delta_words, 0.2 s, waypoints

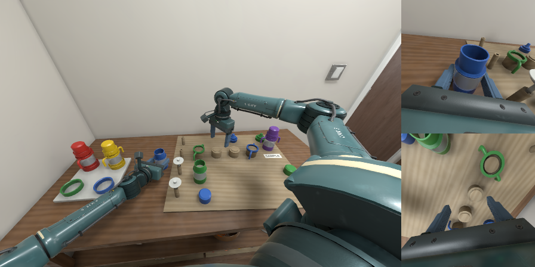R 90 381 514, -1 100 0, -62 -1 79, 82. L -192 468 467, 23 30 92, 97 1 -25, 57. Base. Head -35 34. Camera 1334, 0 56 83, 100 0 0

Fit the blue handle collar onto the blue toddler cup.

R right 54 down 8 away 9 ccw 6 L right 0 close 10 E500500
